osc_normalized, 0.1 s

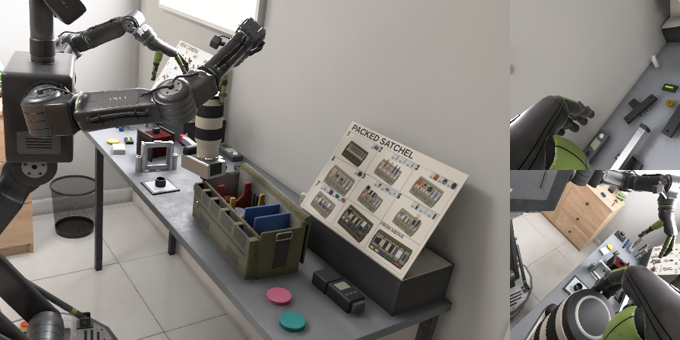R 473 -93 418, -3 -1 -100, -48 88 0, 70, tips 15 5 124, 24 90 126, 6 89 126, -10 43 56, -22 42 51. L 421 355 362, 16 -5 -99, -97 15 -17, 96, tips 15 12 123, 21 -105 124, 4 -103 126, -13 -100 123, -28 -96 106. Base. Camera 134 -1531 814, 30 87 -38, 95 -28 12

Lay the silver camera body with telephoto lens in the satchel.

[0.000, 0.000, 0.000, 0.000, 0.000, 0.000, -0.14, 0.000, 0.000, 0.000, 0.000, 0.000, 0.000, 0.000, 0.000, 0.000, 0.000, 0.000, 0.000, 0.000, 0.000, 0.000, 0.000, 0.000, 0.000, 0.000, 0.000, 0.000, -1.00, 0.000, 0.000, 0.000, 0.000, 0.000, 0.000, 0.000, 0.000, 0.000, 0.000, 0.000, 0.000, -0.006, -0.015, -0.005, 0.000, 0.000, 0.000]
